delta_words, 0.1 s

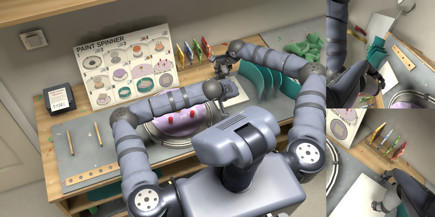R 239 1129 965, 10 95 -28, -31 30 90, 62, tips 15 8 124, 24 85 125, 7 85 125, -10 40 66, -21 39 59. L 210 1039 779, -14 91 38, -93 1 -37, 0, tips 15 -39 123, 17 -51 125, 6 -43 68, -10 -41 60, -21 -40 54. Base. Camera 1199, -2 82 58, 100 3 0

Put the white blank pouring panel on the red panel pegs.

R near 1t499500500i500500500m500500500r500500500l500500499 L right 44 down 20 away 19 tipaway 1 cw 3 tipleft 1 open 1t501497499i500503499m500500500r500500500l501500501 B500500500
